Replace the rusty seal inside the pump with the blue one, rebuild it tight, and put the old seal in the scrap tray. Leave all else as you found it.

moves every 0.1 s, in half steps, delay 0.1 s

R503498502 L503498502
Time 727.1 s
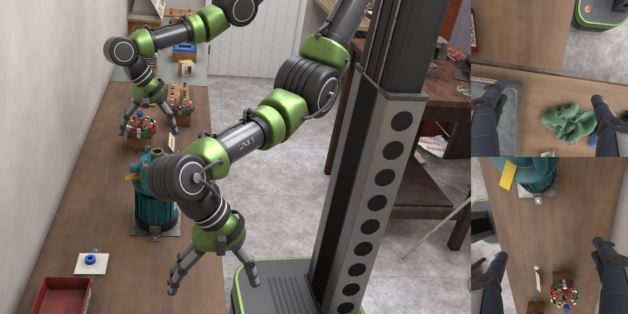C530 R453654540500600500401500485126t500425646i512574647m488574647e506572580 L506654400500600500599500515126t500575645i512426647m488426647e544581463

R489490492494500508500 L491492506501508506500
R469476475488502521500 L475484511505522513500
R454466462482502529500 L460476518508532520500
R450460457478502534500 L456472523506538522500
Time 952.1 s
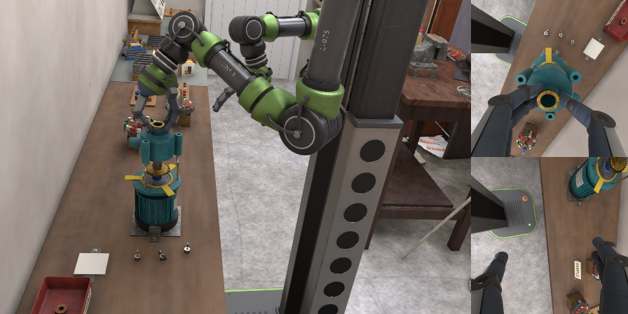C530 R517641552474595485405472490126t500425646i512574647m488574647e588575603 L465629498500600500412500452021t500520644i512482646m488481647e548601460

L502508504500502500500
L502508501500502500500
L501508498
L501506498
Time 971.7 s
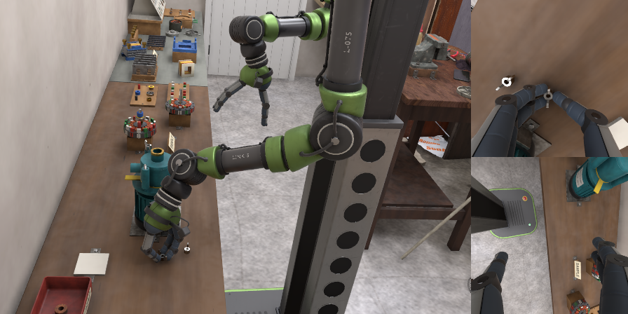C530 R517641552474595485405472490126t500425646i512574647m488574647e588575603 L474696462500600501428500430007t500513646i512489647m488489647e561600457

Lt500498499i500502499m500502499
Lt500493497i500505498m500504498
Lt500489496i500508497m500506497
Lt500492497i500507498m500504498
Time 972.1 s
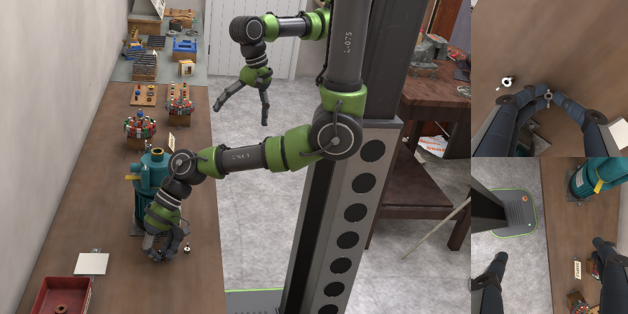C530 R517641552474595485405472490126t500425646i512574647m488574647e588575603 L474697462500600501428500430005t500512645i512489647m488491647e561600457

hold
hold
L500484500m500505498
L500464500
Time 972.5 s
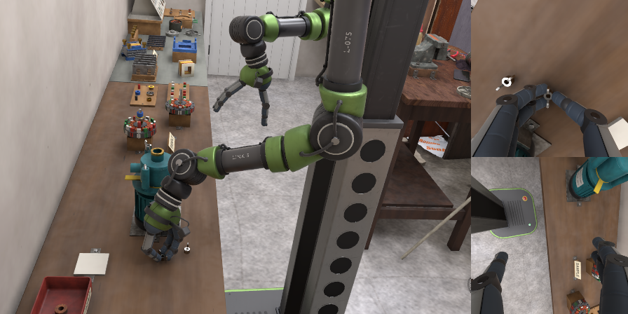C530 R517641552474595485405472490126t500425646i512574647m488574647e588575603 L474696462500600501428500430005t500512645i512489647m488491646e561600457

L500428500500502500500
L501398498
L501380498
L501374498500502500500t500493497i500508497m500506498
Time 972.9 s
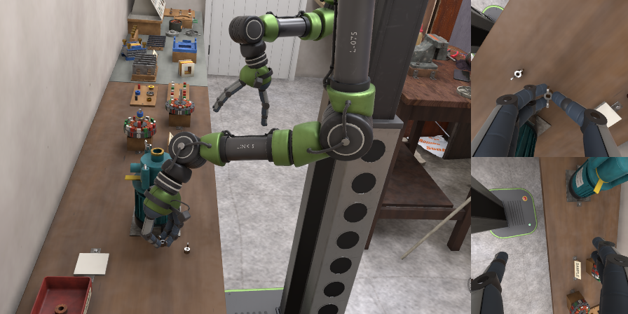C530 R517641552474595485405472490126t500425646i512574647m488574647e588575603 L474685462500600500428500431005t500512645i512489647m488491646e566599456

L500374500t500492496i500509496m500507497
L502374501498502499500t500490496i500510496
L499374504498502499500t500491496
L500376510501504498500
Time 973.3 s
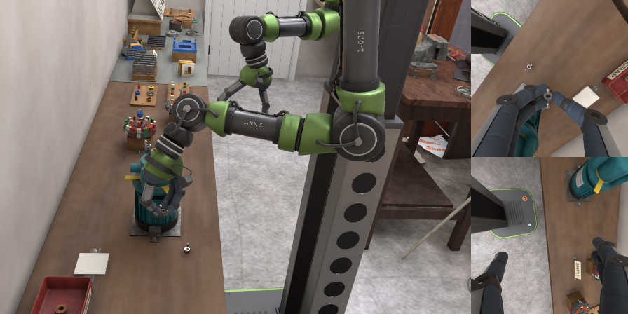C530 R517641552474595485405472490126t500425646i512574647m488574647e588575603 L474659462499600500427500432004t500512645i512490647m488491646e571598455

L503384530501504498500
L506396553
L508424582498502499500
L509450605500502500500
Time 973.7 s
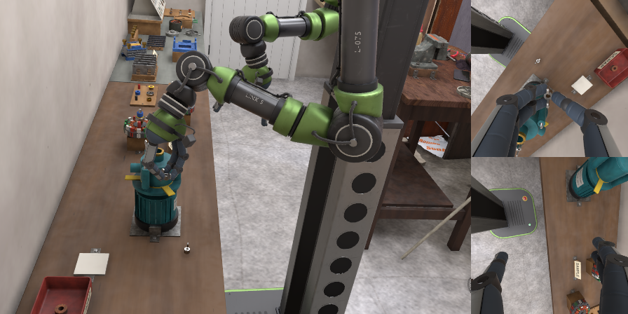C530 R517641552474595485405472490126t500425646i512574647m488574647e588575603 L475639468500600500425500433004t500511645i512490647m488491646e569598454

L511476619
L512492621501502498500
L511512611501504498500
L508524592
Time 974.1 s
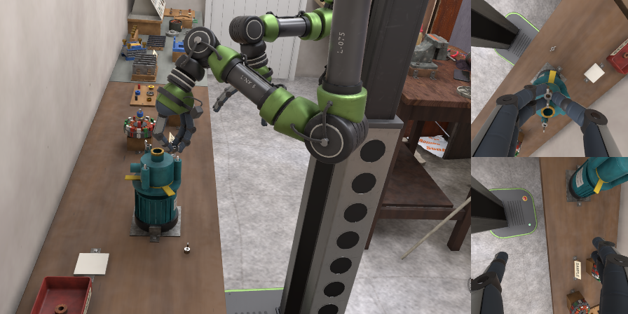C530 R517641552474595485405472490126t500425646i512574647m488574647e588575603 L477634489499600500425499434004t500511645i512490647m488491646e560600453

L507534556
L503534524
L502524504t500493497i500509496m500506497
L501512498t500494498i500508497m500504498
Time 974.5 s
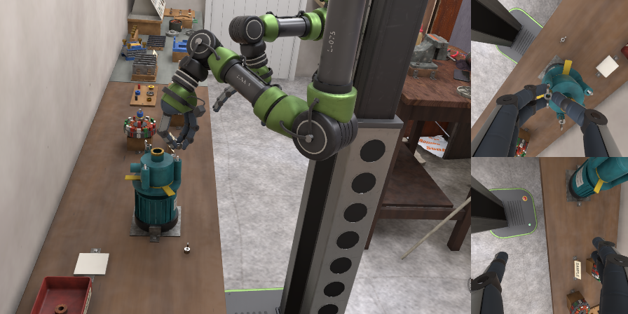C530 R517641552474595485405472490126t500425646i512574647m488574647e588575603 L478640499500600500424500435004t500511645i512490647m488491646e555601455

hold
Lt500494498i500507497
hold
L500500500
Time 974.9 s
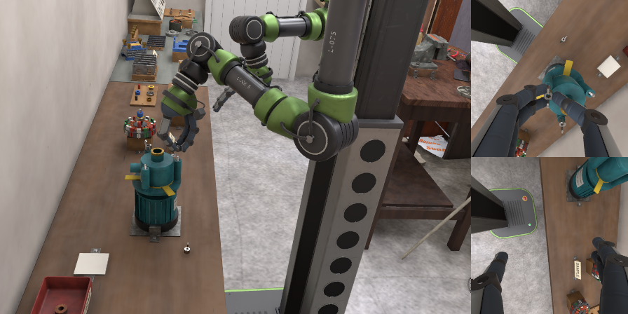C530 R517641552474595485405472490126t500425646i512574647m488574647e588575603 L478641499500600500424500435005t500512645i512490647m488491646e555600455

L500508500
L500516500
L500520500
L501518498
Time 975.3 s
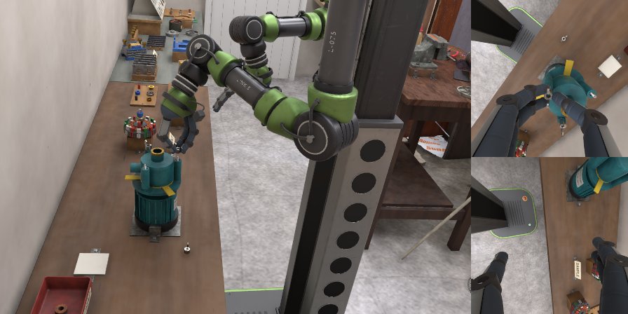C530 R517641552474595485405472490126t500425646i512574647m488574647e588575603 L477643499500600500424500435005t500512645i512490647m488491646e555600454

L501514498
L500510500
L500508500
L500508500
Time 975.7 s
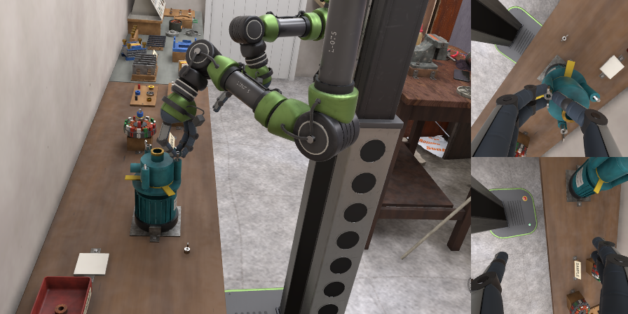C530 R517641552474595485405472490126t500425646i512574647m488574647e588575603 L477645499500600500424500435005t500512645i512490647m488491646e555600454

hold
hold
hold
L501504498t500493498i500508497
L501508498m500505498
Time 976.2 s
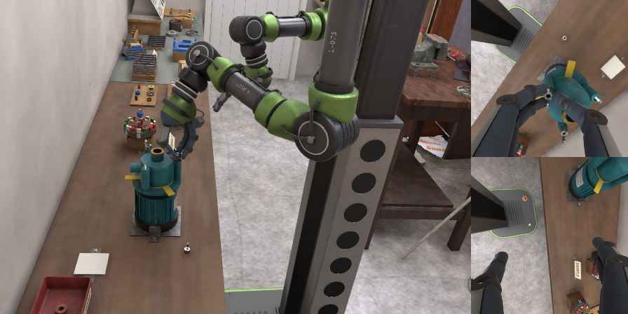C530 R517641552474595485405472490126t500425646i512574647m488574647e588575603 L477646499500600500424500435005t500512645i512490647m488491646e555600454

L501508498t500492497
L500504500
hold
Lt500491496i500509496m500506498
Lt500490496
Lt500493497i500507497m500505498
Lt500498499i500502499m500501499
Lt500501500i500499500m500499500
Lt500502500i500498500m500498500
Lt500503500i500497500m500496500
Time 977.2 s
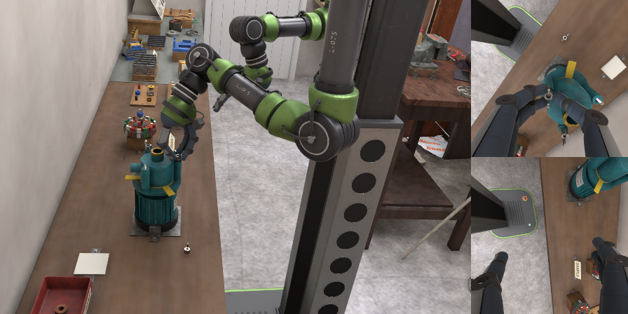C530 R517641552474595485405472490126t500425646i512574647m488574647e588575603 L478647499500600500424500435007t500514645i512489646m488490646e556600454

Lt500504500i500495500m500495500
Lt500506500i500492500m500492500
Lt500504500i500494500
hold
hold
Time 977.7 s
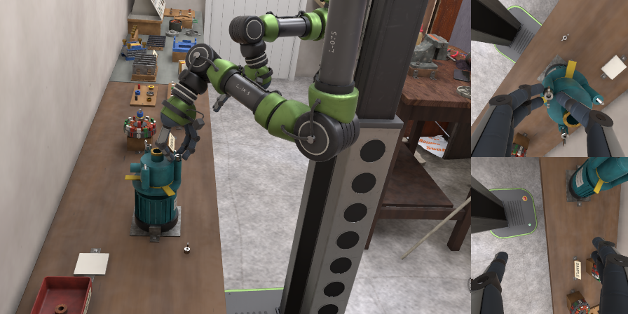C530 R517641552474595485405472490126t500425646i512574647m488574647e588575603 L477647499500600500424500435020t500519645i512482646m488483646e556600454

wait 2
L501498498
L501494498
L501488498
L500478500
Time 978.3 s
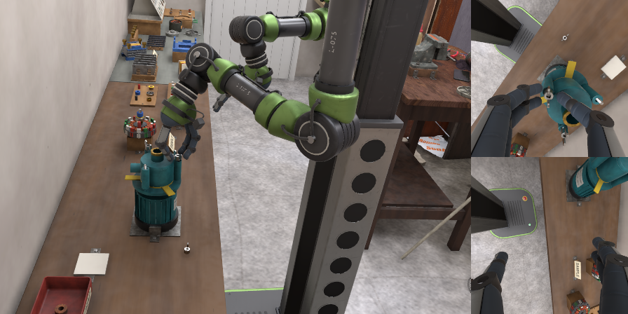C530 R517641552474595485405472490126t500425646i512574647m488574647e588575603 L478647499500600500424500435022t500520645i512481646m488481646e556600454

L501468496
L507462480500506500500
L515460459500514500500
L527472428500522500500
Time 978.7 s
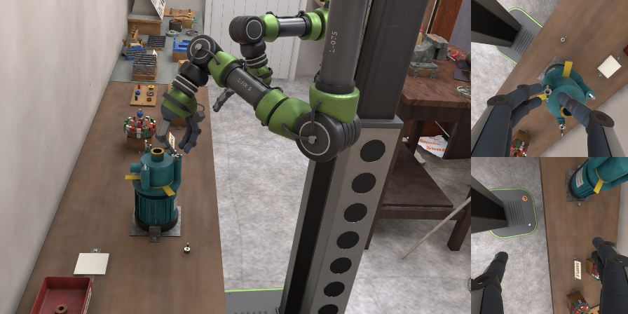C530 R517641552474595485405472490126t500425646i512574647m488574647e588575603 L478641497500600500422500437022t500520645i512481646m488481646e556600454

L535488402500526500500
L540508389500528500500
L541528391500530500500
L534558411499532502500
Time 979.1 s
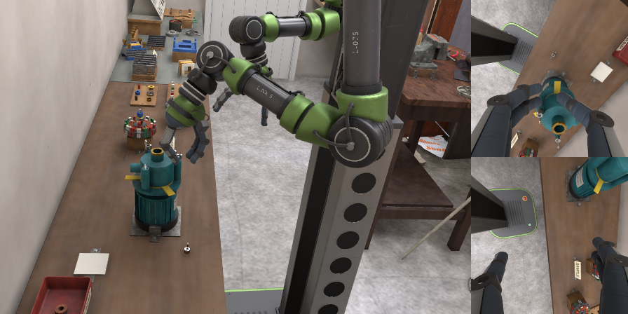C530 R517641552474595485405472490126t500425646i512574647m488574647e588575603 L484640480500600501413501450022t500520645i512481646m488481646e570597446

L525586434499532502500
L514608463499530502500
L504618483500528500500
L501622496500528500500
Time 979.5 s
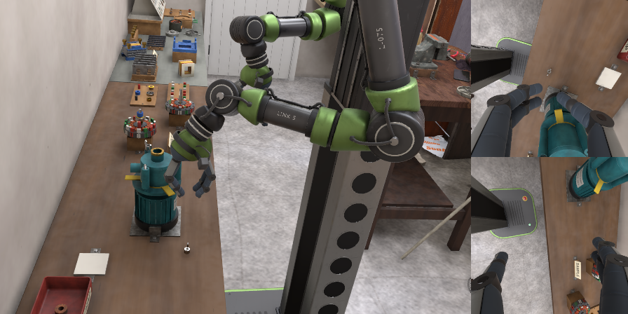C530 R517641552473595485405472490126t500425646i512574647m488574647e588575603 L488656469500600500405500468022t500520645i512481646m488481646e586592447

L498624499500526500500
L500622500499526502500
L500616500499524502500
L503592500502516501500
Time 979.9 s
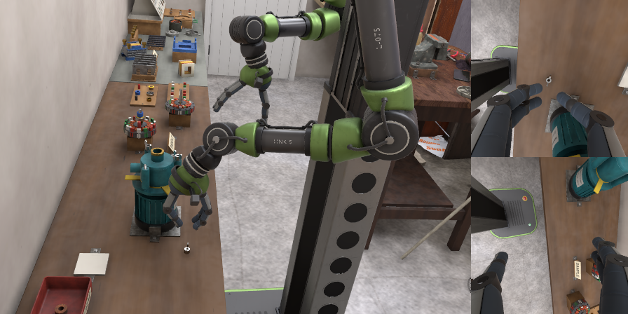C530 R517641552474595485405472490126t500425646i512574647m488574647e588575603 L488678469501600500401500485022t500520645i512481646m488481646e584593450

L500562500502508501500
L500532500
hold
hold
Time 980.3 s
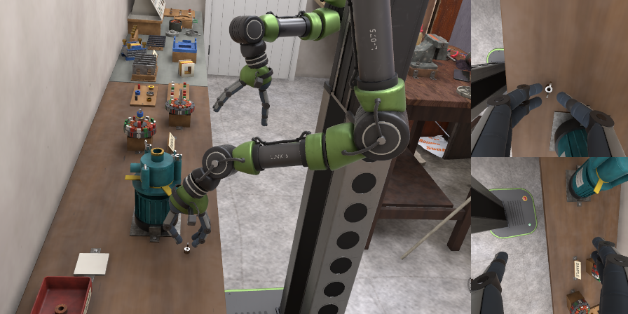C530 R517641552474595485405472490126t500425646i512574647m488574647e588575603 L488689469500600500400500490022t500520645i512481646m488481646e581595452

hold
L499520502500514500500
L500540503500524500500
L499544502500522500500
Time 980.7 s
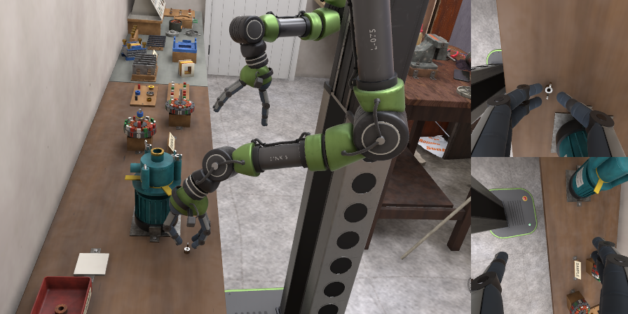C530 R517641552474595485405472490126t500425646i512574647m488574647e588575603 L488691469500600500400500495022t500520645i512481646m488481646e580595452

L499532502
L500516500
L500506500
hold
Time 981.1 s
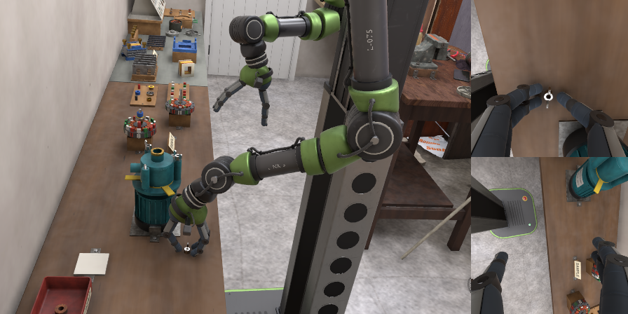C530 R517641552474595485405472490126t500425646i512574647m488574647e588575603 L488697470500600500400500502022t500520645i512481646m488481646e578596453

hold
Lt500496500i500505500m500504500
hold
Lt500496500i500505500
Lt500496500i500505500m500504500
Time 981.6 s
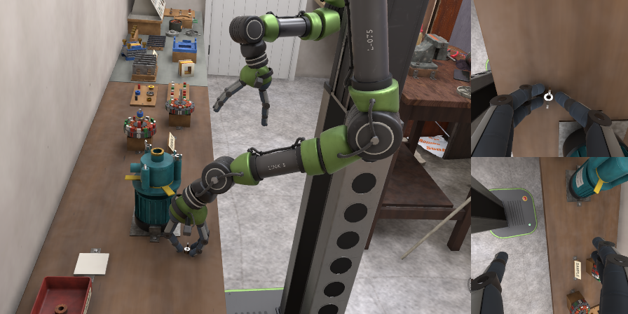C530 R517641552474595485405472490126t500425646i512574647m488574647e588575603 L488697469500600500400500502015t500517645i512485646m488484646e578596453

Lt500496500i500505500
Lt500496500i500505500m500504500
Lt500496500i500505500m500504500
Lt500501500i500505500m500504500
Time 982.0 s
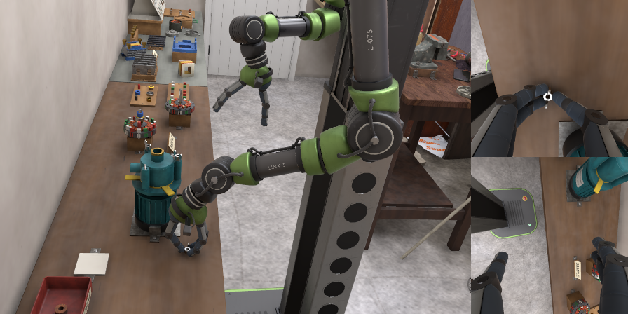C530 R517641552474595485405472490126t500425646i512574647m488574647e588575603 L488697469500600500400500502007t500513645i512490647m488488646e578596453

Lt500499500i500501500m500501500
Lt500495498i500503498m500502499
Lt500490496i500505497m500505498
Lt500488495i500507497m500507497
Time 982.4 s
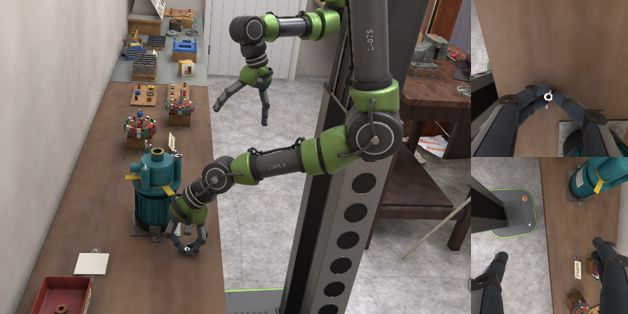C530 R517641552474595485405472490126t500425646i512574647m488574647e588575603 L488696469500600500400500502006t500512645i512491647m488489647e578596453

Li500507497m500508497
hold
hold
L500486500m500509496
L500466500
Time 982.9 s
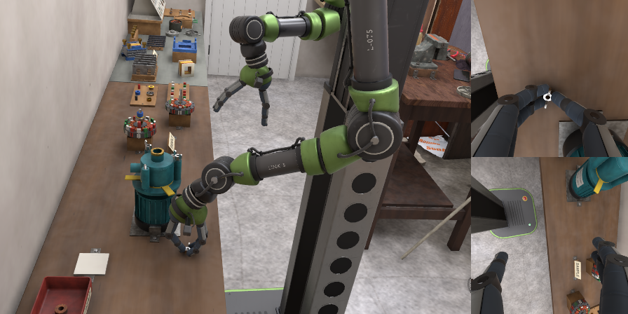C530 R517641552474595485405472490126t500425646i512574647m488574647e588575603 L488697469500600500400500502004t500511645i512492646m488488647e578596453

L500432500500496500500
L500402500500490500500
L500384500500488500500
L500378500500488500500
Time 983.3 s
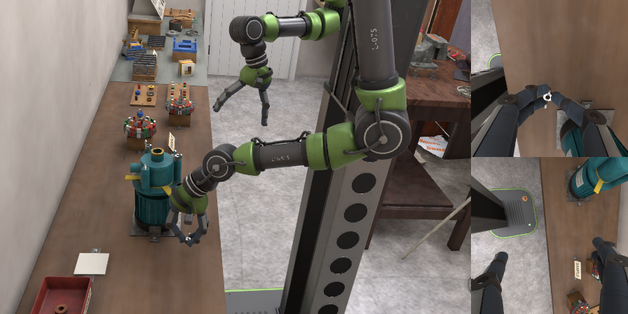C530 R517641552474595485405472490126t500425646i512574647m488574647e588575603 L488686470500600500400500500004t500511645i512492646m488489646e582594452

L498378499500488500500
L500378500500486500500
L500378500498486499500
L496378502498486499500
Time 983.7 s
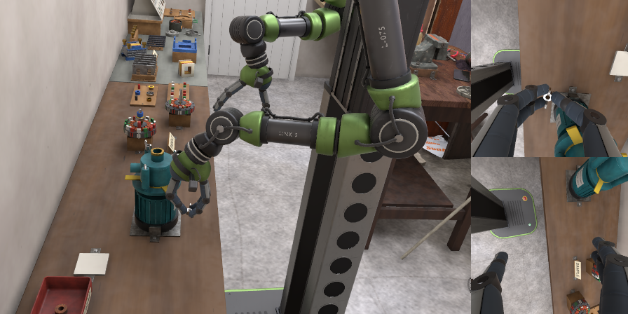C530 R517641552474595485405472490126t500425646i512574647m488574647e588575603 L488664470499600500400499492004t500511645i512492646m488489646e588592450

L481382509500486500500
L464392519501486498500
L440416533501484498500
L417442547498484499500
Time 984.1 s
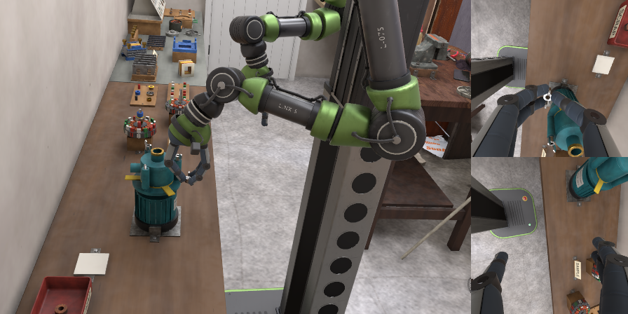C530 R517641552473595485405472490126t500425646i512574647m488574647e588575603 L486642471499600500401499483004t500511645i512492646m488489646e585593448

L402470558498486499500
L398488560500486500500
L408508553500488500500
L425522543500488500500
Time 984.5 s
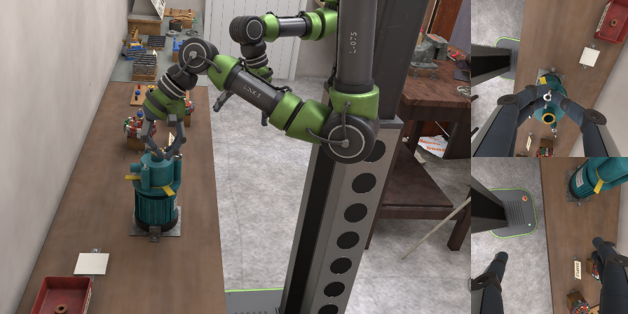C530 R517641552474595485405472490126t500425646i512574647m488574647e588575603 L470635480500600500404500474004t500511645i512492646m488489646e564599454

L457532526
L482534512
L499524502
hold
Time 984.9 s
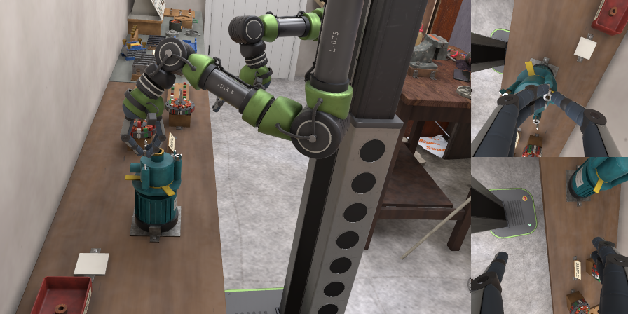C530 R517641552474595485405472490126t500425646i512574647m488574647e588575603 L459639486501600499405500468004t500511645i512492646m488489646e553601458

hold
L501500498
hold
hold
L501508498
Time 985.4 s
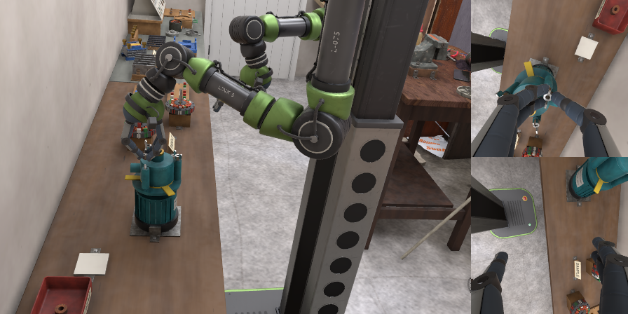C530 R517641552474595485405472490126t500425646i512574647m488574647e588575603 L460641486500600500405500469004t500511645i512492646m488489646e554601458

L501516498
L501520498
L501518498
L501514498
